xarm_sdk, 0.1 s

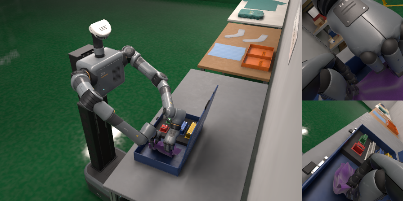R 532 -100 90, 0 -5 -100, -18 98 -5, 0, tips 14 37 123, 24 51 125, 6 53 125, -14 43 57. L 632 -84 88, 1 -5 -100, -17 98 -5, 0, tips 17 -42 123, 24 -54 126, 6 -50 124, -14 -43 56. Base. Camera 1210 -1001 1237, -49 64 -59, 81 59 -2
right.set_servo_cartesian([532.4, -99.7, 89.9, -177.0, -0.6, -169.4])
right.set_gripper_position(0)
right.move_thumb(14.1, 36.7, 122.9)
right.move_index(23.8, 51.1, 125.1)
right.move_middle(5.6, 53.4, 125.2)
right.move_ring(-13.5, 42.7, 56.6)
left.set_servo_cartesian([631.8, -84.1, 88.2, -176.9, -0.1, -169.9])
left.set_gripper_position(0)
left.move_thumb(17.2, -41.6, 122.7)
left.move_index(24.1, -54.4, 125.5)
left.move_middle(5.6, -50.0, 123.8)
left.move_ring(-13.6, -42.9, 56.2)
base.move(0.0, 0.0, 0.0)

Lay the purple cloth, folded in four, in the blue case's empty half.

right.set_servo_cartesian([535.7, -118.2, 64.8, -175.4, -0.4, -169.4])
right.move_thumb(21.5, 72.8, 104.3)
right.move_index(21.8, 30.0, 115.0)
right.move_middle(5.6, 34.2, 113.4)
right.move_ring(-13.3, 41.8, 57.1)
left.set_servo_cartesian([635.1, -102.5, 63.0, -175.8, 0.2, -169.9])
left.move_thumb(22.4, -75.4, 103.5)
left.move_index(22.2, -32.2, 115.1)
left.move_middle(5.6, -33.5, 113.1)
left.move_ring(-13.4, -42.5, 56.3)
